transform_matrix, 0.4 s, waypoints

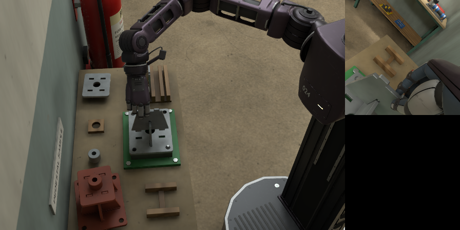R 529 -212 160, 1 -3 -100, 28 96 -2, 0, tips 15 36 104, 19 49 104, 3 49 105, -8 34 55, -18 33 50. Base. Camera 797 554 1088, -28 -59 -76, -91 41 1
matrix: -0.960 0.281 0.011 0.529 0.281 0.959 -0.028 -0.212 -0.019 -0.024 -1.000 0.160; gripper: 0.000; thumb: 0.015 0.036 0.104; index: 0.019 0.049 0.104; middle: 0.003 0.049 0.105; ring: -0.008 0.034 0.055; little: -0.018 0.033 0.050
base: 0.000 0.000 0.000

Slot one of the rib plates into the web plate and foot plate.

matrix: -0.959 0.282 0.011 0.529 0.282 0.959 -0.027 -0.212 -0.018 -0.023 -1.000 0.132; thumb: 0.018 0.061 0.091; index: 0.016 0.030 0.094; middle: 0.004 0.041 0.101; little: -0.018 0.033 0.051
